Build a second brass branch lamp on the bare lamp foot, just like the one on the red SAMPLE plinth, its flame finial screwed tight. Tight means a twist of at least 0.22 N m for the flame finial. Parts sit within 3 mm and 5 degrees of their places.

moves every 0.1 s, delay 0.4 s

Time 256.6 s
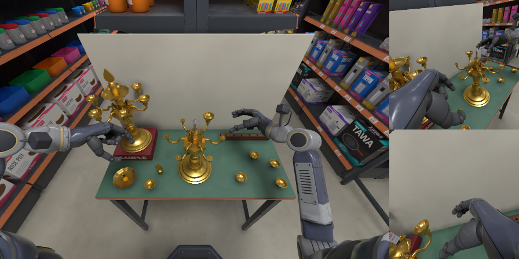C547 R537605358416549524529502596074t515502627i524591626m506591626r490540566l479539559e575626256 L443593319552585493459518411032t515486624i515421625m506457574r490460566l479461559e376592238 E500547

R528531499497494473500t500502500i500499500
R527532499497494473500t500502499m500501500
R526532498497494473500i500499500
R525531498497494474500m500499500
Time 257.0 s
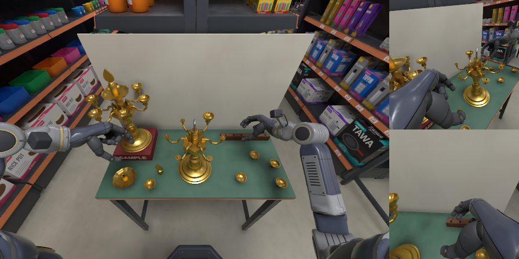C547 R550619358440579513519498598066t515505625i523585626m506585625r490540566l479539559e584621258 L443593319552585493459518411032t515486624i515421625m506457574r490460566l479461559e376592238 E500547

R521529499497494478500t500502500m500501500e507495500
R516528499498496483500m500501500e504498498
R510529499499498488500m500501500
R503530499499498493500
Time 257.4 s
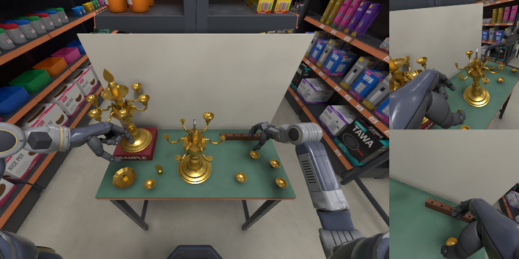C547 R563634357476597504508498600065t515506624i523586626m506586625r490540566l479539559e588618259 L443593319552585493459518411032t515486624i515421625m506457574r490460566l479461559e376592238 E500547

R500520499m500499500
R499508499
hold
hold
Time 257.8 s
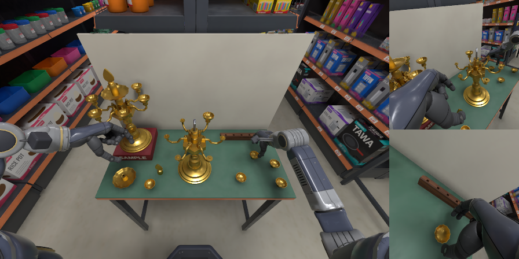C547 R570647357498600500502500600063t515508624i523586626m506586625r490540566l479539559e589618258 L443593319552585493459518411032t515486624i515421625m506457574r490460566l479461559e376592238 E500547

R500509498t500502500m500498500
R499519498501501500500t500510500i500491500m500490500
R499520499t500512500i500489500m500488500
R499515499t500512500i500489500m500488500
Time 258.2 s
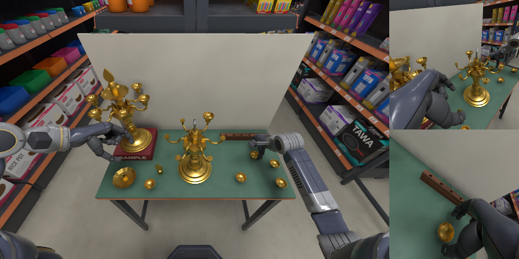C547 R570651357500600500501500600063t515508624i523586626m506586625r490540566l479539559e587619257 L443593319552585493459518411032t515486624i515421625m506457574r490460566l479461559e376592238 E500547

R500508499t500508500m500495500
Rt500502500i500494500m500496500
Rt500502500
Ri500497499m500497499
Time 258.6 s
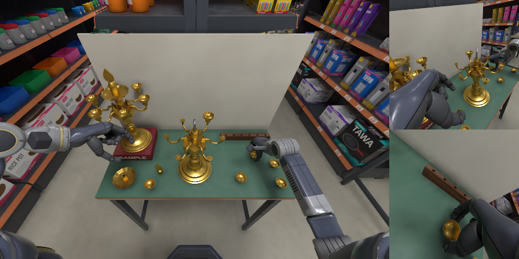C547 R570658356500600500502500600044t515517624i523577626m506576625r490540566l479539559e585621255 L443593319552585493459518411032t515486624i515421625m506457574r490460566l479461559e376592238 E500547

Rt500507499i500497499m500496499r500500498l500501498
Rt500510498i500496499m500494498r500500497l501500497
Rt500509498m500495499l501500497
Ri500496500m500494499r500500497l501501497
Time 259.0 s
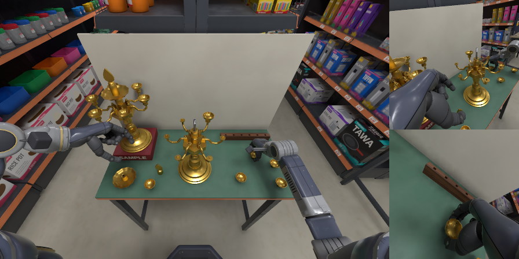C547 R570660356500600501502499600034t515522624i523570626m506571626r490540566l479539559e584622254 L443593319552585493459518411032t515486624i515421625m506457574r490460566l479461559e376592238 E500547

Rt500505499m500495499r500500497l501500497
Rt500503500i500498500m500496499l500500498
Rt500502500i499500500r500501498l500501498
Rt500501500m500498500l500501500
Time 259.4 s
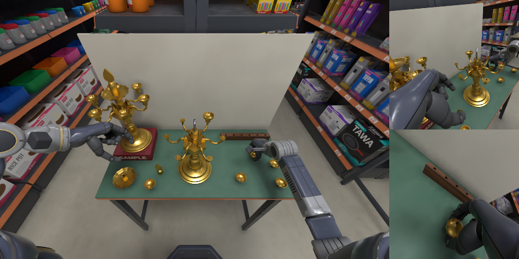C547 R570660356500600501502499600029t515525624i524568625m506570625r490540563l479539556e584622254 L443593319552585493459518411032t515486624i515421625m506457574r490460566l479461559e376592238 E500547

R500498499t500501500i500501500r500501501l500501501
R500490499r500500502l500500502
R500479499t500501500r500500503l500499503e509493506
R495469499500499499500t500501500m500499499e512490510
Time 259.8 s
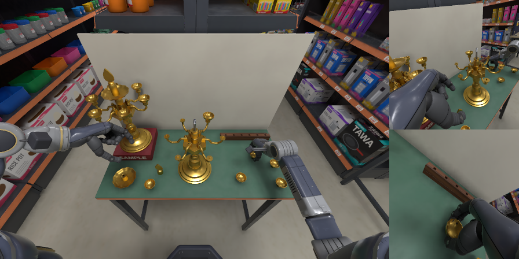C547 R570660356500600501502499600030t515524624i524568625m506569625r490541560l479540554e584622254 L443593319552585493459518411032t515486624i515421625m506457574r490460566l479461559e376592238 E500547

R489462499500498499500r500500502e511489515
R478456500500497499500l501500501e510487522
R468453501500496499500r500500502e508484529
R463452501500496499500t500501500l500500501e506480535
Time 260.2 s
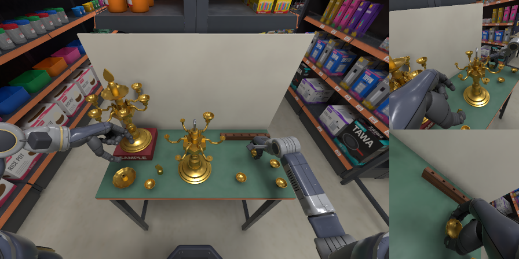C547 R569654356500600501502499600031t515523624i524569625m506569626r490541562l478540556e586621255 L443593319552585493459518411032t515486624i515421625m506457574r490460566l479461559e376592238 E500547

R461452501500496499500l500500501e503477539
R461451500500496500500e499475541
R463450500500496500500e495472542
R463451500500496499500e491469543
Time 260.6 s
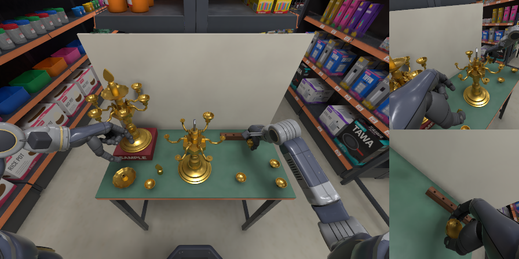C547 R558634357502600501497499600032t515523625i524569625m506570625r490541564l479539558e590615264 L443593319552585493459518411032t515486624i515421625m506457574r490460566l479461559e375592238 E500547

R462452500500496499500e487466543
R459454501500496499500
R457458502500496499500
R454466503500496499500
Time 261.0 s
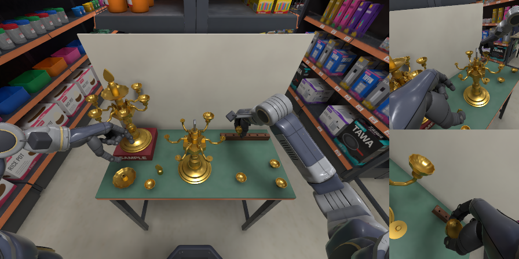C547 R541613358503600501491499600032t515522625i524569625m506570625r490541565l479539558e590604281 L443593319552585493459518411032t515486624i515421625m506457574r490460566l479461559e376592238 E500547

R453476504500496499500
R453488505500496500500e469481520
R454499507501496500500e469487515
R454510508501496499500e468494511
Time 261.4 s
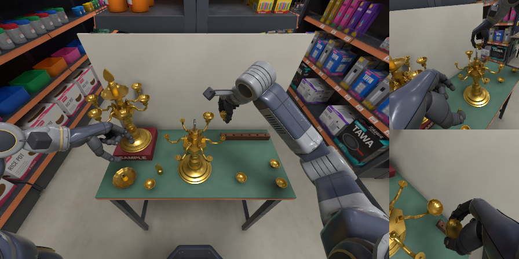C547 R523594359505600501485500599032t515522625i524569625m506570625r490541565l479539558e582589299 L443593319552585493459518411032t515486624i515421625m506457574r490460566l479461559e376592238 E500547

R455517508501496499500e468498508
R463516507501497500500
R475512505501498500500
R489507502
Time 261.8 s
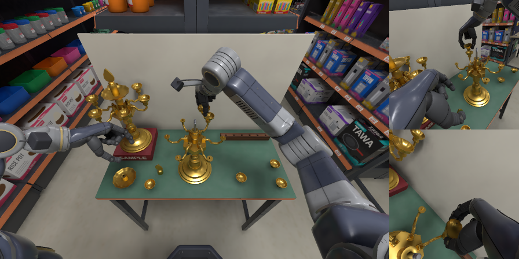C547 R502590362506600501479500598032t515522625i524569625m506570625r490541565l479539558e568580309 L443593319552585493459518411032t515486624i515421625m506457574r490460566l479461559e376592238 E500547

hold
hold
R501499499
R500499499500500501500
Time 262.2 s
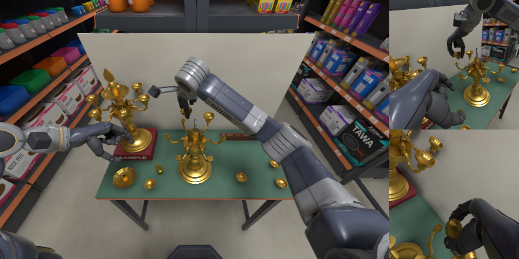C547 R487597366508600502475500597032t515522625i524569625m506570625r490541565l479539558e557580312 L443593319552585493459518411032t515486624i515421625m506457574r490460566l479461559e376592238 E500547

R498500500498500502500
R496501500497500503500
R495501500497500504500
R496501500497500503500
